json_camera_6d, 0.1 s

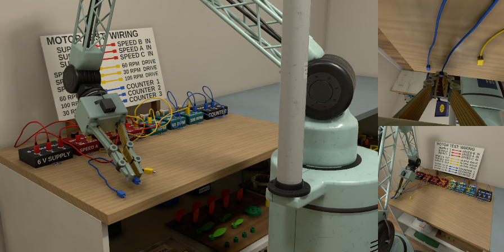R -149 118 1208, 49 76 -43, 78 -16 61, 12. Camera 489, -2 -96 -27
{"arm": {"position": [-0.149, 0.118, 1.208], "rotation": [-0.389, 0.634, 0.668, 0.779, -0.161, 0.606], "gripper": 0.012}}

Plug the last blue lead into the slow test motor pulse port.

{"arm": {"position": [-0.148, 0.084, 1.215], "rotation": [-0.501, 0.512, 0.698, 0.746, -0.154, 0.648], "gripper": 0.000}}
